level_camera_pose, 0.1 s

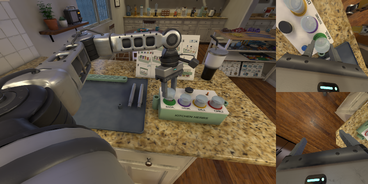R 466 98 -79, 0 100 0, -69 0 72, 110. L 134 299 355, 13 98 -18, -79 -1 -62, 46. Base. Head 46 40. Camera 438, 0 64 77, 100 0 0
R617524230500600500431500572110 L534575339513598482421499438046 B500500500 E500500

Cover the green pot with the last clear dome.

R616524230 L536576339514598483422500438035
